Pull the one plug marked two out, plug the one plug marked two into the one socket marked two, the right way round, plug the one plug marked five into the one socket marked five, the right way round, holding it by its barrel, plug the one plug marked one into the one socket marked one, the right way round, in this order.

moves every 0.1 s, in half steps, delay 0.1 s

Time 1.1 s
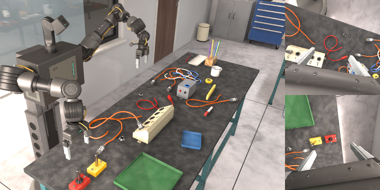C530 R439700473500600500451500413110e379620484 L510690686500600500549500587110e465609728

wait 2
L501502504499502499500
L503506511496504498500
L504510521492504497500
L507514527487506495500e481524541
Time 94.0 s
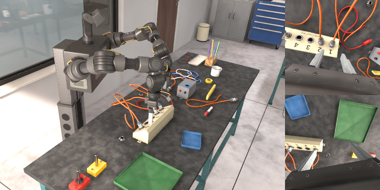C530 R524700541500600500478500403110e463620535 L546715642496600503555500584054e523631695

hold
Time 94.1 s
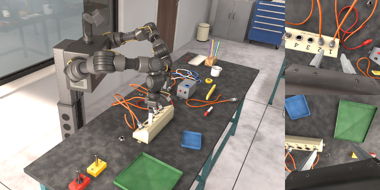C530 R524700541500600500478500403110e463620535 L546715642496600503555500584054e523631695

done
